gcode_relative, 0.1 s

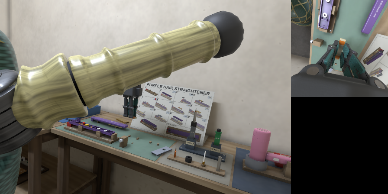R 672 -101 129, 0 -1 -100, 100 9 0, 15. Base. Camera -101 -634 368, 85 50 -16, 52 -85 10

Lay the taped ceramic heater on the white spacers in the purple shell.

G91 G1 X-18.5 Y19.9 Z-4.6 A0.0 B0.0 C0.0 S9.7
